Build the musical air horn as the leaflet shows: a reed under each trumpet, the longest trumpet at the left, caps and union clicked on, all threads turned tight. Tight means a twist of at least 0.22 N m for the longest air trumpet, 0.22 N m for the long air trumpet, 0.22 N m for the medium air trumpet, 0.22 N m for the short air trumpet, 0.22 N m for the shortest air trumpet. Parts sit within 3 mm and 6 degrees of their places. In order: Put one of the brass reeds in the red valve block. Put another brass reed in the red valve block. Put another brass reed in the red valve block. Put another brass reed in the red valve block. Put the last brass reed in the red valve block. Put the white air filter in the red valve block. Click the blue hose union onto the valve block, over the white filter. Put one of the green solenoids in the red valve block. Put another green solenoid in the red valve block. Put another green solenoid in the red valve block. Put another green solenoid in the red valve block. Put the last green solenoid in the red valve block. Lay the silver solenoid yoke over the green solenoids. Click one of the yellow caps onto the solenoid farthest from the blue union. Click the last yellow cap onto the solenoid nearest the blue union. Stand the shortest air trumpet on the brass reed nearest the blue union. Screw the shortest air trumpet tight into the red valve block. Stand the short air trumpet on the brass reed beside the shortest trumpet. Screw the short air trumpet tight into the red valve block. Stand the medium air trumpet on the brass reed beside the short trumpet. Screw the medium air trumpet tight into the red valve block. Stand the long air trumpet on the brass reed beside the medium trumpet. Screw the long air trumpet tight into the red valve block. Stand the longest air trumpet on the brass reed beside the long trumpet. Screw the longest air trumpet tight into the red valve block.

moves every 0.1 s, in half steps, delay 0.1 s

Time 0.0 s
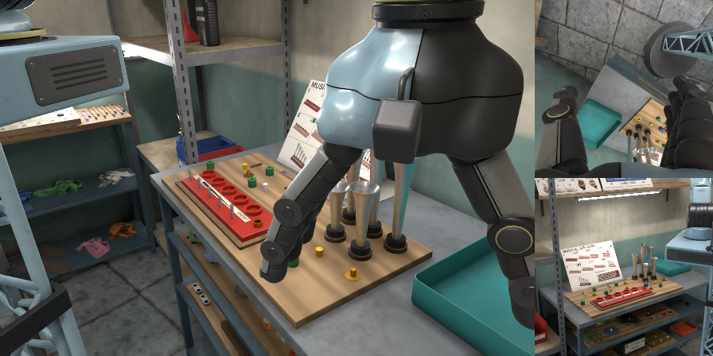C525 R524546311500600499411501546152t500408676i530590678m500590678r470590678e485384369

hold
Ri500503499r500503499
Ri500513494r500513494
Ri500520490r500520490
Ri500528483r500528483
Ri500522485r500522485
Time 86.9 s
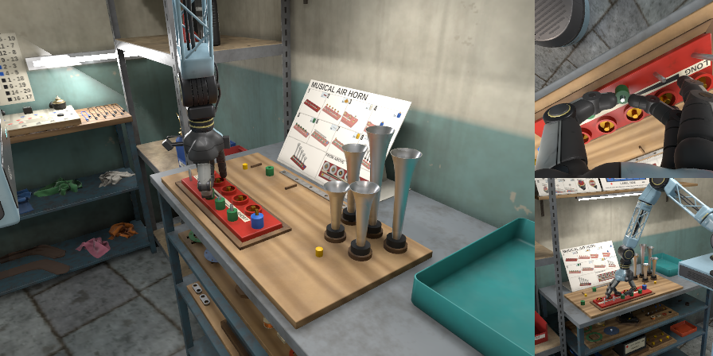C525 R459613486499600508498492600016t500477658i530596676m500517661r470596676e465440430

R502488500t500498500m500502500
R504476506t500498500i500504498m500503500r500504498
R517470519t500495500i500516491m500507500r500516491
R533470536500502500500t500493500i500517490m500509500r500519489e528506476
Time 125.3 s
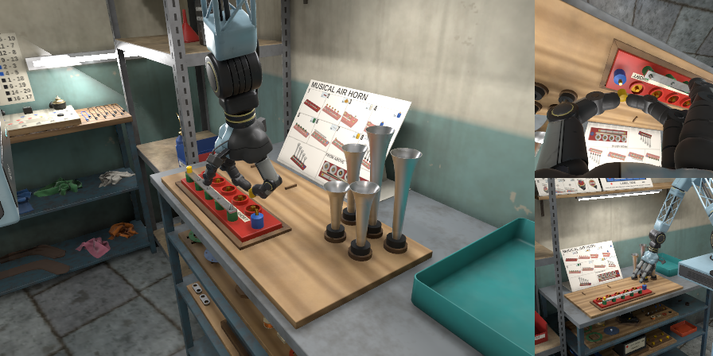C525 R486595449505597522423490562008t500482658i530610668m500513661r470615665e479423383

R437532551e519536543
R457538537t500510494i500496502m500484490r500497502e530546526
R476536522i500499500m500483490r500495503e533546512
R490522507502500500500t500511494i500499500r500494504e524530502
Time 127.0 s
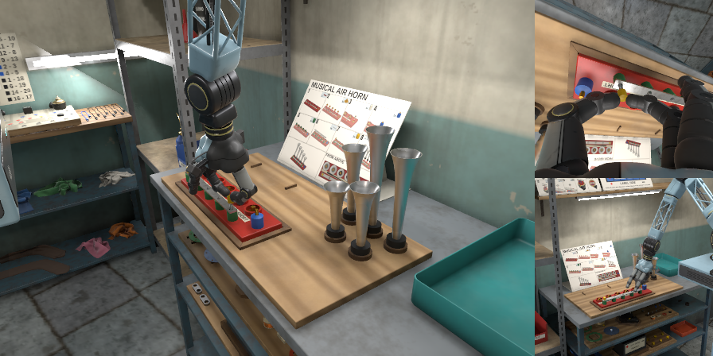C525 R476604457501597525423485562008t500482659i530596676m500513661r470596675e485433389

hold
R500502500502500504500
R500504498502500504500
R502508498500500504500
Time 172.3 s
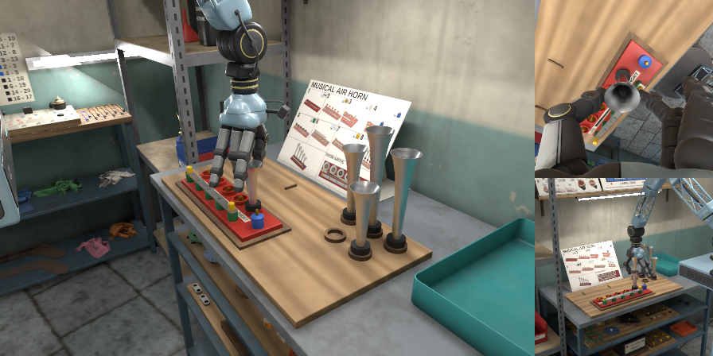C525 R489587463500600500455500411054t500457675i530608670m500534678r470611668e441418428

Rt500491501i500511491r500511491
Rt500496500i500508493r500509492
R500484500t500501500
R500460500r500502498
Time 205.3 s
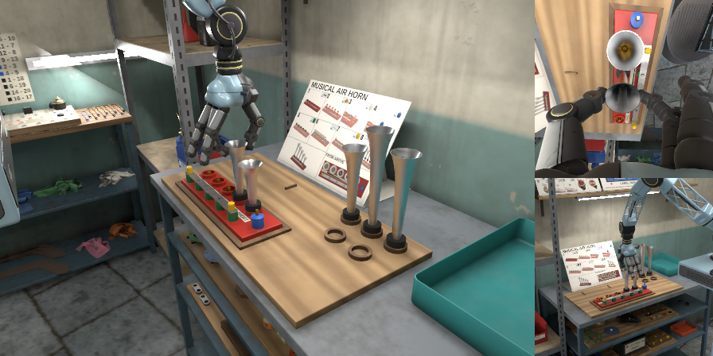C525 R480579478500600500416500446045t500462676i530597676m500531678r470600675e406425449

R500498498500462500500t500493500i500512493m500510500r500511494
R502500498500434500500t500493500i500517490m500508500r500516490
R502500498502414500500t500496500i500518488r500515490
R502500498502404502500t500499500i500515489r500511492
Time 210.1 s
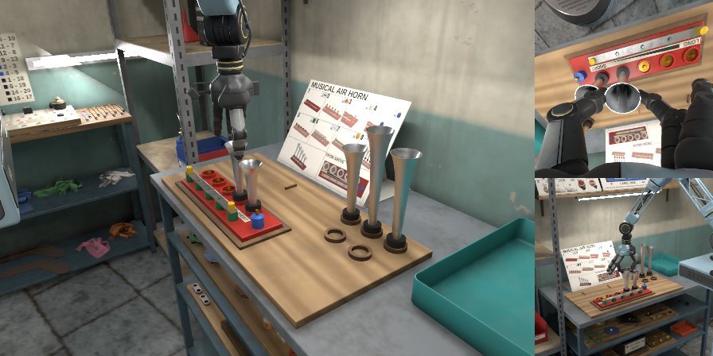C525 R480579479500600501495499600041t500464675i530612667m500528678r470610668e456417413

R502498500498604500500
R502498500500604500500r500497502
R502498498500604498500i500494503r500497501
R502498498498604498500i500493504
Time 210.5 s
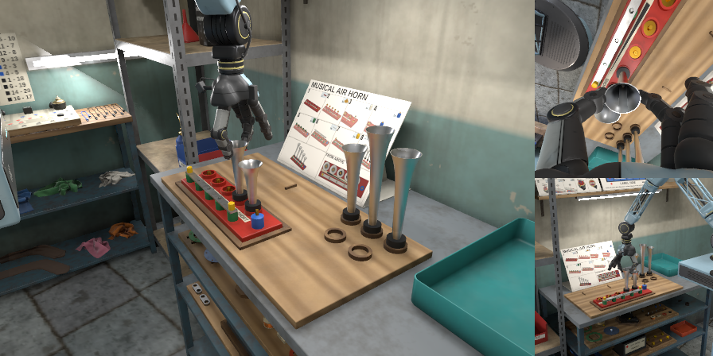C525 R480579479500600501560499580041t500464676i530606671m500528678r470605672e449416418

R500498498498602500500
R502498498498602500500i500495503r500496502
R500498498500604500500i500497501r500495502
R500498498500604500500
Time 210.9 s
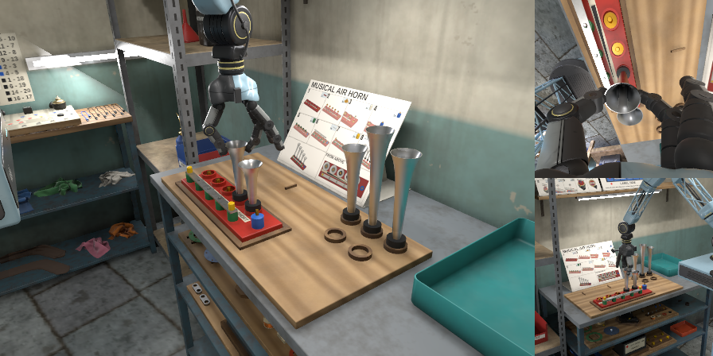C525 R481579478500600500599500516041t500464676i530599675m500528678r470600674e440416425

R500498496498604500500i500499500r500496502
R500498498498600500500i500498501
R498498498500584500500
R498498498500568500500e477502516
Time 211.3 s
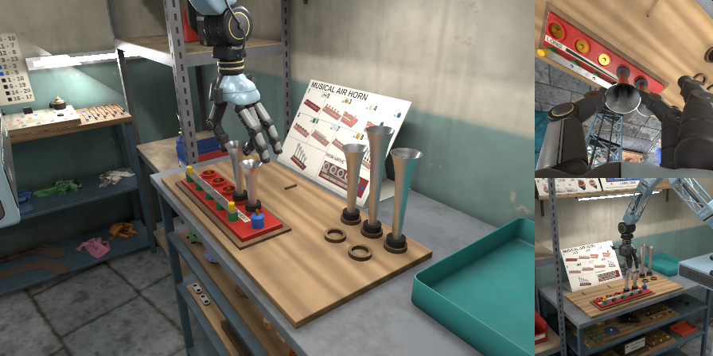C525 R481579478500600500579500439040t500464676i530596676m500528678r470595676e429417433

R498498498500560500500
R498498498500556500500
R498498498500554500500
R498498498500554500500
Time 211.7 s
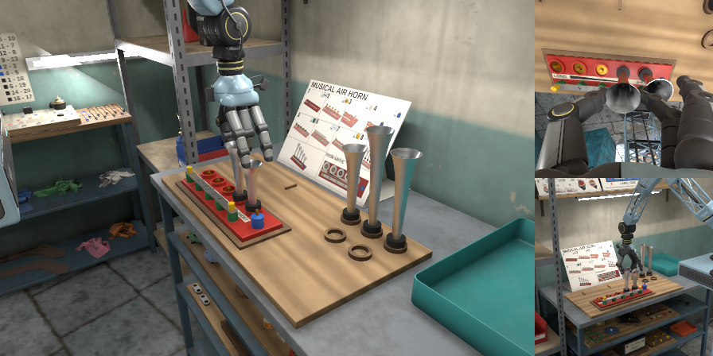C525 R480579478500600500550500414040t500464676i530595676m500528678r470595676e426417436

R498498498500554500500
R498498500500552500500
R500496500500552500500
R500496500500552500500
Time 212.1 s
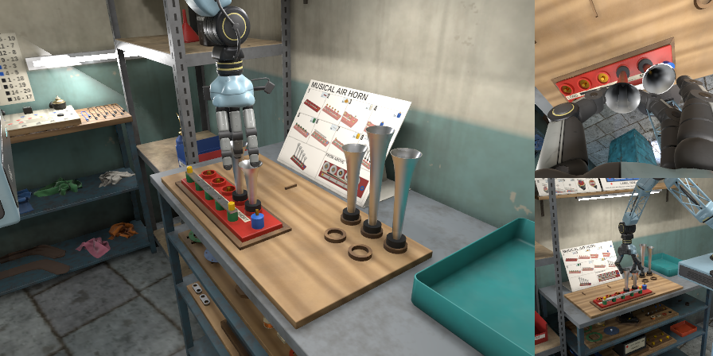C525 R480580478500600500514500401038t500465676i530595676m500527678r470595676e421419439

R500496500500548500500
R498494500500544500500
R498494500500536500500
R500494500502528500500
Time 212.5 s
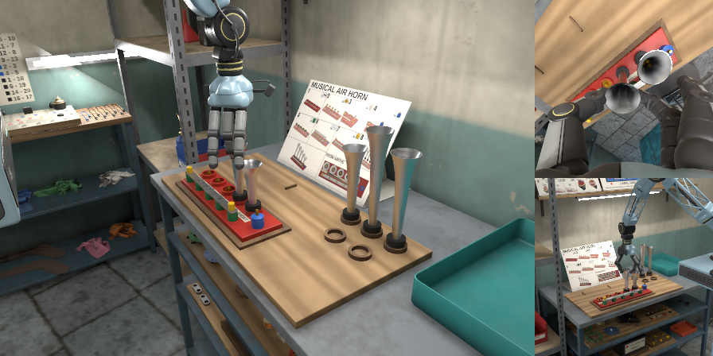C525 R480580478500600499478500402039t500465676i530595676m500527678r470595676e415421443

R500494498502518500500
hold
hold
Rt500510498m500484495
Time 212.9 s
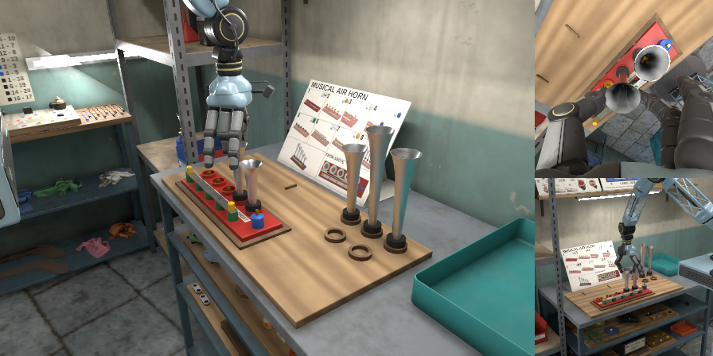C525 R480580478500600500472500404039t500465676i530595676m500528678r470595676e415421444

Rt500503499m500494498
Rt500499500m500501500
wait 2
Rt500500499m500500499
Rt500498499m500502499
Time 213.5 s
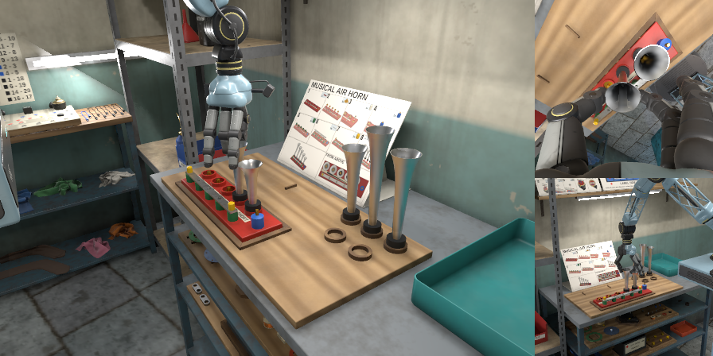C525 R480579478500600500471500404045t500462676i530595676m500530678r470595676e415421443

Rt500494499i500510495m500508499r500510495
Rt500490500i500517491m500514500r500517491
Rt500486500i500522486m500514500r500522486
R500500500t500491500i500518487m500510500r500518487
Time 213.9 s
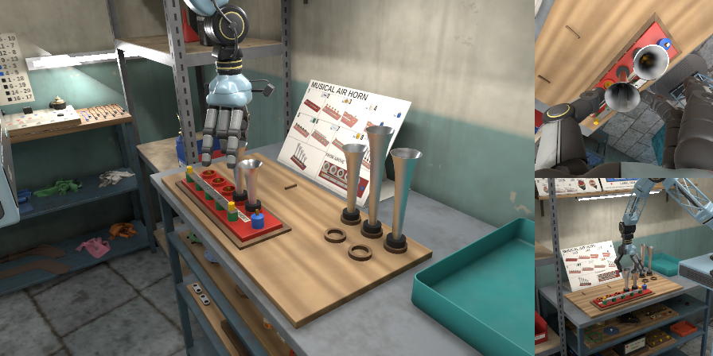C525 R480579478500600500471500404061t500456676i530607670m500540678r470608670e415420443

Rt500496500r500511492
R500496500t500501500i500508494m500502500r500507494
R500476500r500504496
R502452500500498500500r500503497
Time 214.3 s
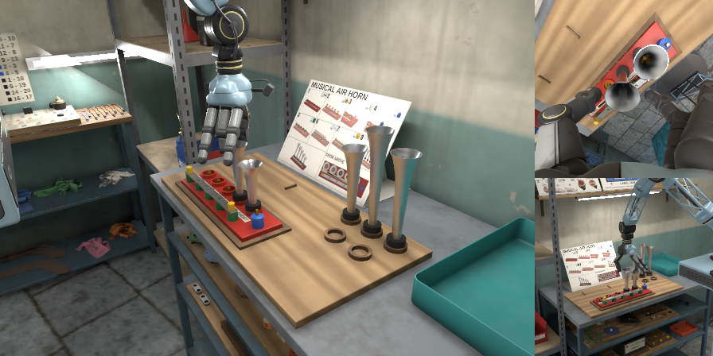C525 R480578478500600500471500404074t500450676i530623659m500547678r470621660e415420443

R508432495500486500500i500501499r500503497
R518422493498474500500r500503497
R535424489498460502500r500503497
R553432484498448502500r500503497
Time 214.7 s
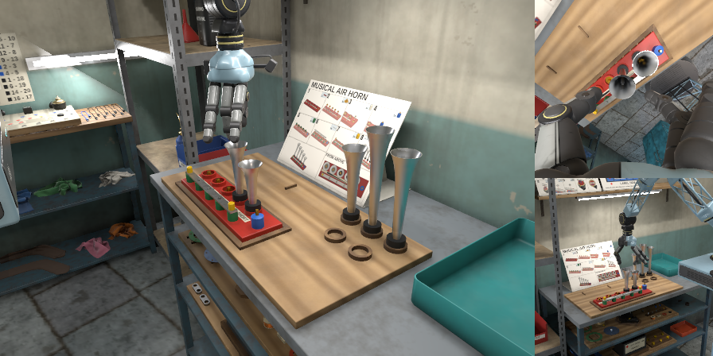C525 R482564477501600500484500401073t500450676i530624657m500547678r470619662e412413437

R567446479496440500500r500503497
R571458477496438500500r500503497
R569472479498438500500r500503497
R569478479498438500500r500504497
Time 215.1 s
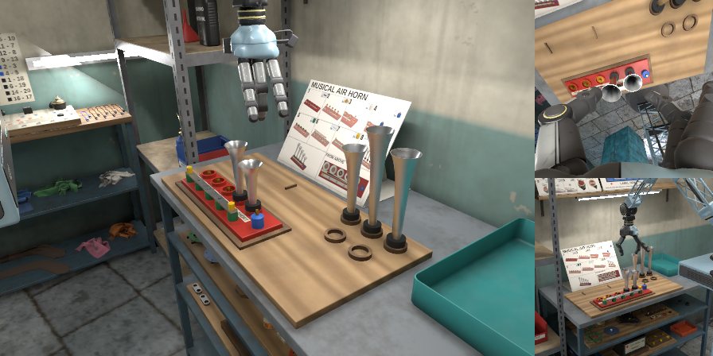C525 R496553472501600498528498404073t500450676i530624657m500547678r470617664e419409429

R569484477498438498500
R567488477500438498500
R565494479500438498500r500505496
R567498479500438498500r500505496
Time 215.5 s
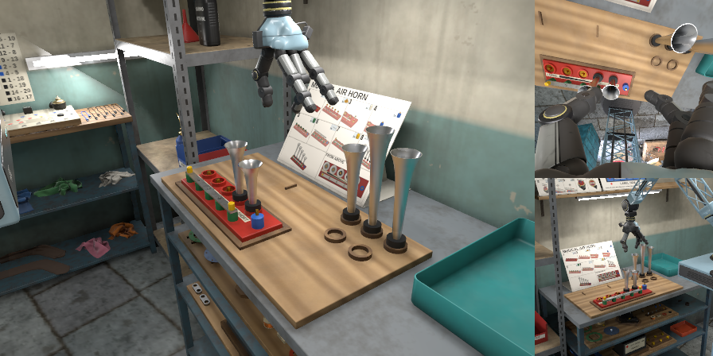C525 R512550467503600497572496431073t500450676i530624657m500547678r470621661e432409422

R567504479498438498500r500504496
R567508479500438498500
R569512477500438498500r500503497
R571516477500438496500r500503497
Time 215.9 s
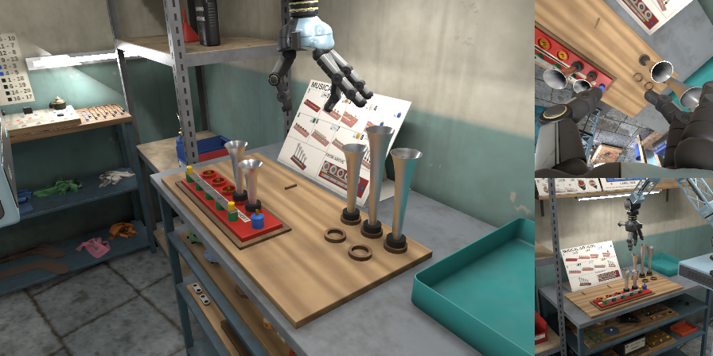C525 R525551464505600498594494466073t500450676i530624657m500547678r470621660e441411419

R573526479502438496500
R573536479502438498500
R571546479502442498500
R561556482502450498500r500503497
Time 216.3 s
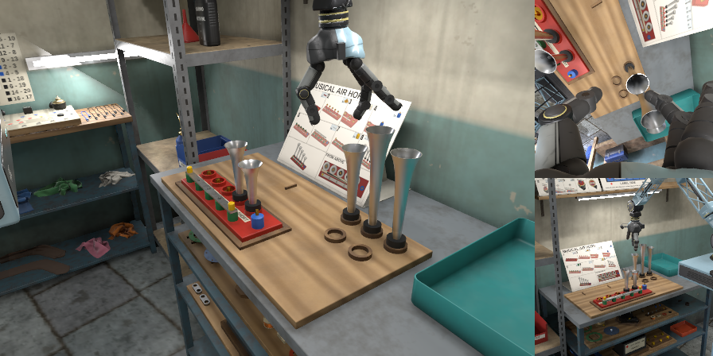C525 R542559458507600501598492517073t500451676i530624657m500547678r470621661e458418412

R539556491502464498500
R522548496502478498500
R506528500502490498500r500503497
R500510500
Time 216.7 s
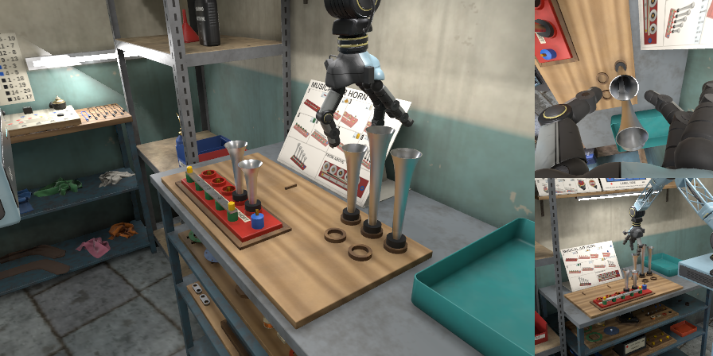C525 R548568457508600503593492535073t500451676i530624657m500547678r470620662e466424411

Rr500503497
R498500500500500500500r500503497
R500502500r500503497
R502512500r500503497
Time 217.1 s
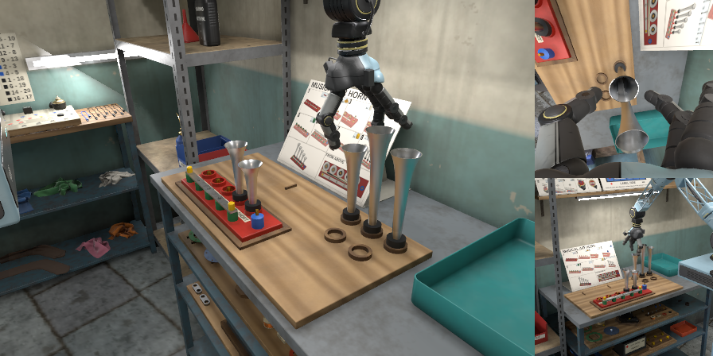C525 R548569457508600503593491536073t500451676i530624657m500547678r470617664e467425411

R504526500
R504536500r500505496
R504540500r500506495
R502536500r500505496
